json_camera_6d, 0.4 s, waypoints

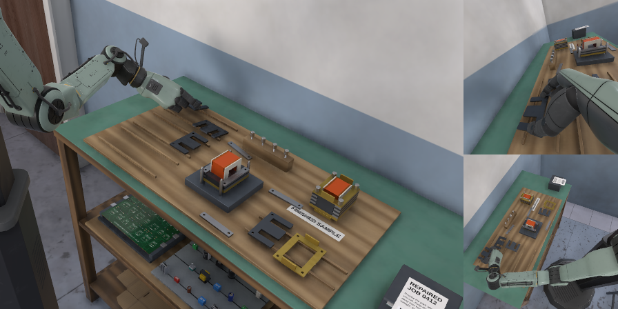R -140 -174 1368, 47 21 86, 70 50 -51, 47, tips 19 11 149, 20 99 150, 8 54 75, -13 51 67. Base. Camera 744, 9 -80 -59
{"arm": {"position": [-0.140, -0.174, 1.368], "rotation": [0.534, -0.841, -0.087, 0.703, 0.499, -0.506], "gripper": 0.047, "thumb": [0.019, 0.011, 0.149], "index": [0.020, 0.099, 0.150], "middle": [0.008, 0.054, 0.075], "ring": [-0.013, 0.051, 0.067]}, "base": [0.000, 0.000, 0.000]}

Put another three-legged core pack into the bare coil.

{"arm": {"position": [-0.076, -0.132, 1.247], "rotation": [0.281, -0.957, 0.068, 0.947, 0.266, -0.179], "gripper": 0.032, "thumb": [0.021, 0.040, 0.145], "index": [0.023, 0.070, 0.145], "middle": [0.008, 0.054, 0.075], "ring": [-0.013, 0.051, 0.067]}, "base": [0.000, 0.000, 0.000]}
